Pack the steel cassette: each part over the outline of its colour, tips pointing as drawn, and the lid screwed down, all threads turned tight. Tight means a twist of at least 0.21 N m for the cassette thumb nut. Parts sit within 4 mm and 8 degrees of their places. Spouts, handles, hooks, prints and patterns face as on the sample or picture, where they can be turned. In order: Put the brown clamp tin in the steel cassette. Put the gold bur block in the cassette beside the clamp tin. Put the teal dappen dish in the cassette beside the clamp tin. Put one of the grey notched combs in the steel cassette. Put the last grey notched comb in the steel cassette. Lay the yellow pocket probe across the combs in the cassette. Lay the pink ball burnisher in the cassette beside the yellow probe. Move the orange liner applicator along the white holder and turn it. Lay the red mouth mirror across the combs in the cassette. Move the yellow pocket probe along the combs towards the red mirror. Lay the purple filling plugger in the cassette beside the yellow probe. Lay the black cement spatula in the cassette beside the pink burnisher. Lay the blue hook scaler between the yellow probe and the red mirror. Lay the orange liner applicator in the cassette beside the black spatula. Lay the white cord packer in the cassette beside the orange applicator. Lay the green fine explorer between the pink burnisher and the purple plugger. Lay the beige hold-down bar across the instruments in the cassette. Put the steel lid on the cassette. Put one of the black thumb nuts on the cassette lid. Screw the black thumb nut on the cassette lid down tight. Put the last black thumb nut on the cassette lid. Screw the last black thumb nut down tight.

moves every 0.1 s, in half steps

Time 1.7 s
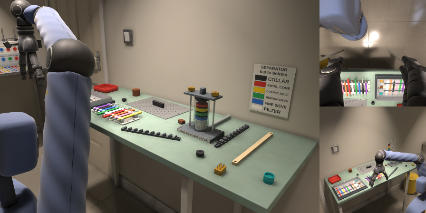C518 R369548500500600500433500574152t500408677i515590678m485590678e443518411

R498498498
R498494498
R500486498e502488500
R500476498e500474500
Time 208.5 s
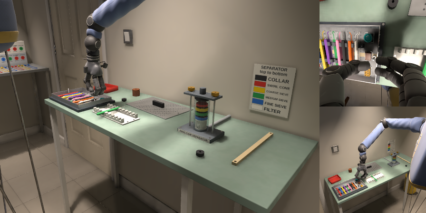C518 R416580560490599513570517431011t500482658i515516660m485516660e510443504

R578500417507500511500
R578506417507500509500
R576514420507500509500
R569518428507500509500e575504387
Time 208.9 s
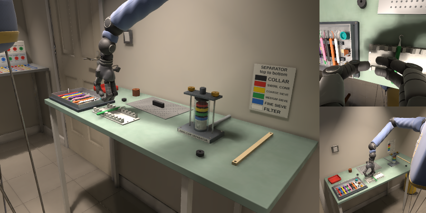C518 R433582543483597519569526432011t500482658i515516660m485516660e531445479

R558520438505500508500e558504403
R540518456503500506500
R523512473502500504500
R509504487
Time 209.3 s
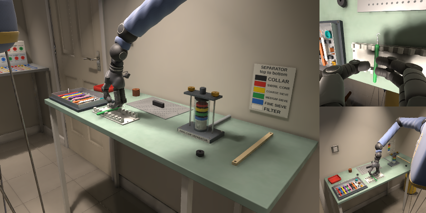C518 R442586533478595522567531433011t500482658i515516660m485516660e539446464

R501500494
hold
hold
R496510498
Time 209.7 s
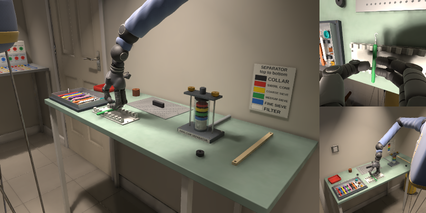C518 R443586532478595522567531433011t500482658i515516660m485516660e540446463

R494522497
R494524497
R496518500
R498516500
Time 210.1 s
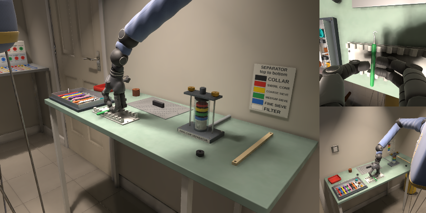C518 R442591532478595522567531433011t500482658i515516660m485516660e539449464

R498514498
R498508496
hold
hold
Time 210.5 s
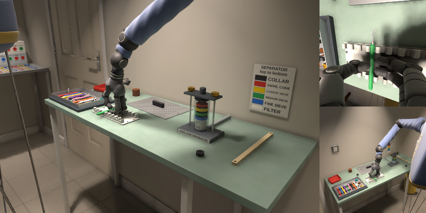C518 R442594532478595522567531433011t500482658i515516660m485516660e538451465

Rt500504500i500496500m500496500
Rt500505500i500495500m500495500
Rt500505500m500495500
Rt500499500i500499500m500499500
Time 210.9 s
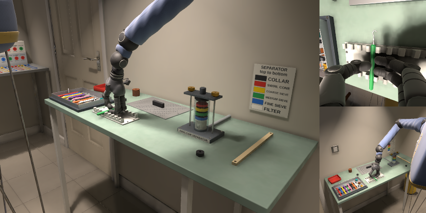C518 R442593532478595522567531433005t500485659i515513660m485513661e538451465

Rt500501499i500499499m500499499
Rt500503498i500498498m500497498
Rt500505497i500497498m500496498
hold
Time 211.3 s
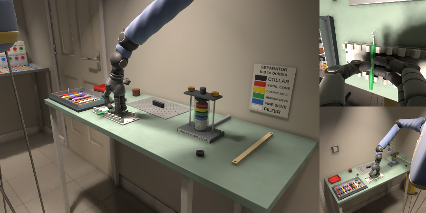C518 R442593532478595522567531433005t500485658i515512659m485513660e538451465

Ri500497499
hold
Rm500496498
R498496498i500497499
R498486498
R498472498
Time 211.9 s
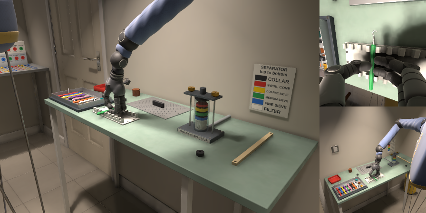C518 R442593532478595522567531433004t500486658i515512660m485512660e539450464

R498458498
R496448502e508470495
R474446523498498498500
R451452547496498496500
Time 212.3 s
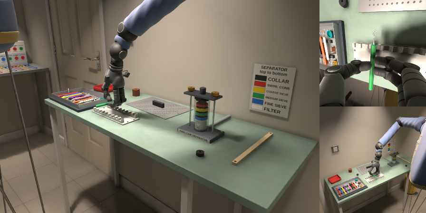C518 R440583534478595522568531433004t500486658i515512660m485512660e539445466

R429470568493500495500
R418488579493500493500
R414496584493500493500e414504618
R416496581493500493500e409498612
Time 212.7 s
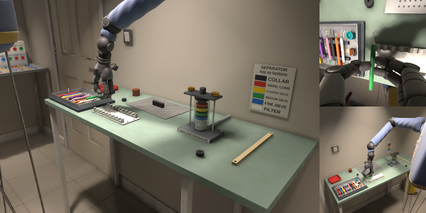C518 R425580551482597517569525432004t500486658i515512660m485512660e524445489

R416496579495500492500e405500605
R416498577495500492500e402502597
R416498579495500492500
R416498581495500492500
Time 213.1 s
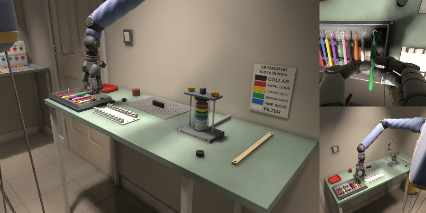C518 R407580568487598512570518431004t500486658i515512660m485512660e503444510

R416506581495500492500
R418514579495500492500
R423522573495500494500
R434524561497500494500
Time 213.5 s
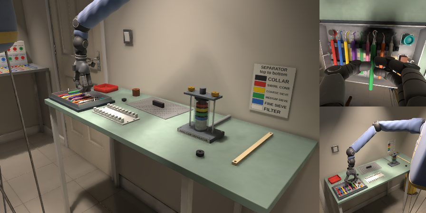C518 R390583585491599508571511430004t500486658i515512660m485512660e478448526

R452520543500500496500
R471512527500500498500
R487506511
hold
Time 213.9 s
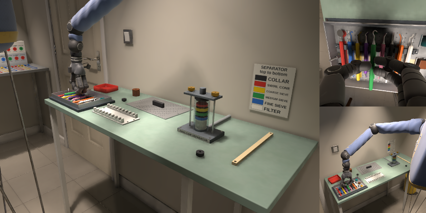C518 R383587592493600506571509430004t500486658i515512660m485512660e467451530

hold
hold
R496506498502500498500
R496514496504500496500
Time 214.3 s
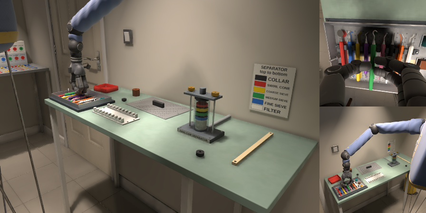C518 R383587592493600507571509430004t500486658i515512660m485512660e467451530

R498516496
R498514498
R500512498
R500512498
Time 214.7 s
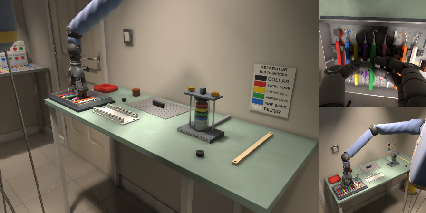C518 R383591592495600508571509430004t500486658i515512660m485512660e466453530

hold
hold
hold
hold
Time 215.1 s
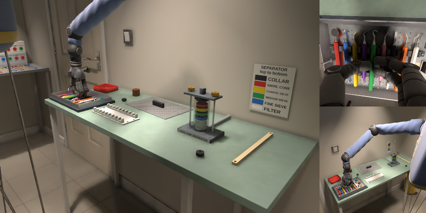C518 R383592592495600508571509430004t500485658i515512660m485512659e465454530

Rt500504499m500498500
Rt500501500i500499500m500499500
Rt500499500i500501500m500501500
Rt500498500i500502500m500502500
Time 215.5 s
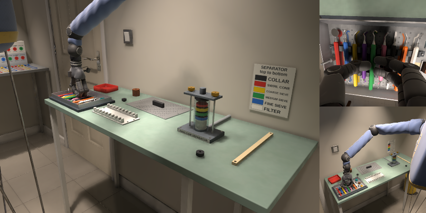C518 R383592592495600508571509430006t500484659i515513660m485512660e465454530

Rt500497500i500503500m500503500
Rt500498499m500503500
hold
Ri500502500m500502500
R498496498i500502500
